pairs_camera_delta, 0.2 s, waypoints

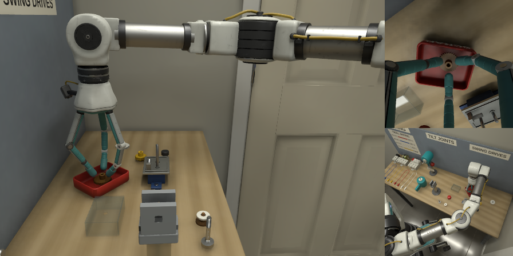R -205 94 655, -4 93 36, 82 -18 55, 24, tips 0 -18 199, 16 9 199, -16 9 200. Base. Camera 361, 3 -93 -36

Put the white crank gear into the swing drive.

position x=+2 y=-72 z=+48 rotation rx=+0.2 ry=+0.2 rz=-0.2 grip=+1 thumb thumb_x=+0 thumb_y=+0 thumb_z=+0 index index_x=+0 index_y=+0 index_z=+0 middle middle_x=+0 middle_y=+0 middle_z=+0 | base forward=+0 left=+0 turn_left=+0.0
